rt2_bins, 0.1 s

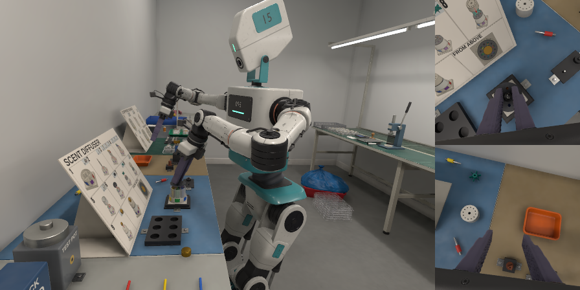R 439 -328 179, 37 -9 -92, -22 -97 0, 60. L 416 56 99, 28 -32 -91, -74 -67 0, 18. Base. Camera 641 918 449, -39 -89 -24, -92 39 5

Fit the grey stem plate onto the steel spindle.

0 128 128 128 128 128 128 136 128 128 127 128 128 128 254 128 128 128
